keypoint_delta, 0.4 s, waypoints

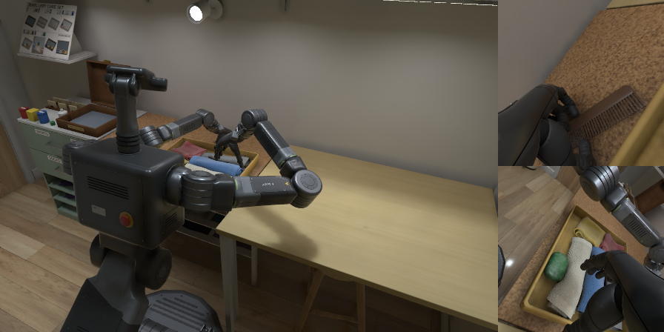R -82 697 1132, 0 100 0, -86 0 50, 96, tips 15 -10 124, 21 103 125, 4 104 126, -13 104 122, -28 99 105. L -122 855 1518, 0 100 1, -74 0 -67, 21, tips 16 -21 107, 17 -72 108, 6 -44 68, -10 -40 60, -21 -39 54. Base. Camera 1602, 0 54 84, 100 1 0

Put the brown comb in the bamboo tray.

R499500501500500499500500499t500500500m500500500r500500500l499503498 L500490501511500509489500488t500498499i500503499m500499496r500499498l500498498 B500500500
